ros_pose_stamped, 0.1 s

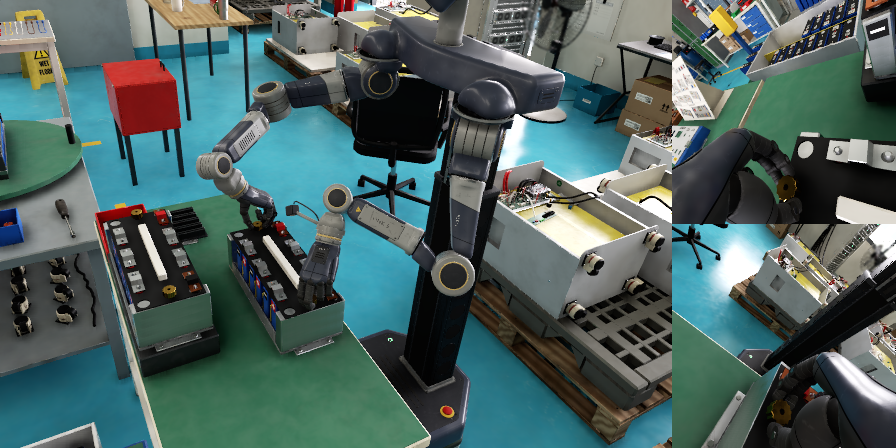R 455 -167 133, 1 2 -100, -100 -4 -1, 20, tips 15 29 124, 24 64 125, 6 63 124, -10 40 63, -21 39 57. L 448 168 133, -1 0 -100, -72 -69 1, 21, tips 16 -29 124, 23 -65 125, 6 -64 125, -10 -40 64, -21 -39 58. Base. Camera 869 1010 962, -41 -73 -55, -89 46 6
right_pose: {position: {x: 0.4551, y: -0.1674, z: 0.1334}, orientation: {x: -0.721, y: 0.693, z: 0.003, w: 0.009}}
right_gripper: {position: 0.0198}
right_thumb: {thumb_x: 0.0147, thumb_y: 0.0288, thumb_z: 0.1236}
right_index: {index_x: 0.0239, index_y: 0.0638, index_z: 0.1245}
right_middle: {middle_x: 0.0057, middle_y: 0.0635, middle_z: 0.1239}
right_ring: {ring_x: -0.0096, ring_y: 0.0404, ring_z: 0.0631}
right_little: {little_x: -0.0210, little_y: 0.0390, little_z: 0.0569}
left_pose: {position: {x: 0.4480, y: 0.1684, z: 0.1330}, orientation: {x: 0.919, y: -0.394, z: -0.003, w: 0.002}}
left_gripper: {position: 0.0208}
left_thumb: {thumb_x: 0.0158, thumb_y: -0.0287, thumb_z: 0.1240}
left_index: {index_x: 0.0234, index_y: -0.0650, index_z: 0.1246}
left_middle: {middle_x: 0.0063, middle_y: -0.0641, middle_z: 0.1249}
left_ring: {ring_x: -0.0098, ring_y: -0.0403, ring_z: 0.0645}
left_little: {little_x: -0.0212, little_y: -0.0394, little_z: 0.0585}
base: {forward: 0.0000, left: 0.0000, turn_left: 0.000}

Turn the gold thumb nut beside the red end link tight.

right_pose: {position: {x: 0.4540, y: -0.1671, z: 0.1338}, orientation: {x: -0.586, y: 0.810, z: 0.007, w: 0.009}}
right_gripper: {position: 0.0048}
right_thumb: {thumb_x: 0.0177, thumb_y: 0.0548, thumb_z: 0.1136}
right_index: {index_x: 0.0219, index_y: 0.0498, index_z: 0.1205}
right_middle: {middle_x: 0.0057, middle_y: 0.0525, middle_z: 0.1199}
right_ring: {ring_x: -0.0096, ring_y: 0.0404, ring_z: 0.0601}
right_little: {little_x: -0.0200, little_y: 0.0400, little_z: 0.0549}
left_pose: {position: {x: 0.4483, y: 0.1687, z: 0.1336}, orientation: {x: 0.858, y: -0.514, z: -0.004, w: 0.002}}
left_gripper: {position: 0.0058}
left_thumb: {thumb_x: 0.0168, thumb_y: -0.0467, thumb_z: 0.1190}
left_index: {index_x: 0.0226, index_y: -0.0598, index_z: 0.1227}
left_middle: {middle_x: 0.0063, middle_y: -0.0561, middle_z: 0.1219}
left_ring: {ring_x: -0.0098, ring_y: -0.0403, ring_z: 0.0615}
left_little: {little_x: -0.0210, little_y: -0.0394, little_z: 0.0566}
base: {forward: 0.0000, left: 0.0001, turn_left: 0.000}
